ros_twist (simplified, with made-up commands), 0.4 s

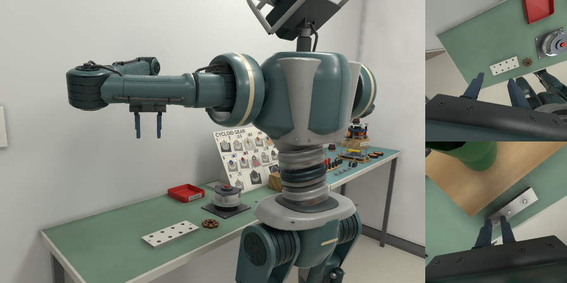R 360 -320 30, -1 0 -100, -18 -98 0, 20. L 341 331 325, 0 0 -100, -34 -94 0, 52. Base. Camera -599 629 503, 85 -48 -20, -49 -87 2

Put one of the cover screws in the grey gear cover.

right_twist: {linear: {x: 0.002, y: 0.001, z: 0.002}, angular: {x: 0.00, y: 0.00, z: 0.00}}
right_gripper: {position: 0.000}
left_twist: {linear: {x: 0.000, y: 0.000, z: 0.000}, angular: {x: 0.00, y: 0.00, z: 0.00}}
left_gripper: {position: 0.052}
cmd_vel: {linear: {x: 0.000, y: 0.000}, angular: {z: 0.000}}
